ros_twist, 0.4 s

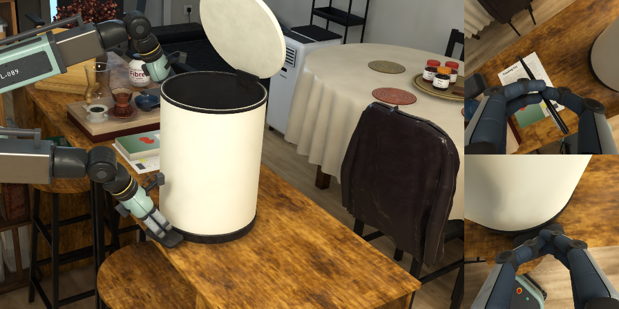R 625 115 35, 44 37 -81, 66 -75 1, 0, tips 0 -3 145, 12 5 147, -12 8 144. L 551 480 206, 36 27 -89, 19 -96 -21, 0, tips 0 9 129, 12 -2 129, -12 -6 131. Camera 966 -1060 864, -14 88 -46, 98 19 6

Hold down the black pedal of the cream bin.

right_twist: {linear: {x: 0.000, y: 0.000, z: 0.000}, angular: {x: 0.00, y: 0.00, z: 0.00}}
right_gripper: {position: 0.000}
right_thumb: {thumb_x: 0.000, thumb_y: 0.000, thumb_z: 0.000}
right_index: {index_x: 0.000, index_y: 0.000, index_z: 0.000}
right_middle: {middle_x: 0.000, middle_y: 0.000, middle_z: 0.000}
left_twist: {linear: {x: 0.004, y: -0.129, z: 0.195}, angular: {x: -0.02, y: -0.07, z: 0.01}}
left_gripper: {position: 0.000}
left_thumb: {thumb_x: 0.000, thumb_y: 0.000, thumb_z: 0.000}
left_index: {index_x: 0.000, index_y: 0.000, index_z: 0.000}
left_middle: {middle_x: 0.000, middle_y: 0.000, middle_z: 0.000}
